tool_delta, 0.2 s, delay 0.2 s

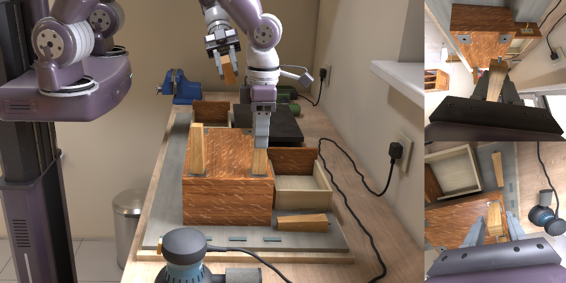R 106 352 855, 1 100 -2, -3 -2 -100, 47. L 48 284 1161, 17 68 -72, 97 -25 -1, 29. Base. Camera 589, 0 39 92, 100 -1 0

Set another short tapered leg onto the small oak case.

R500501483500500484500 L500501500500500500471 B500500500
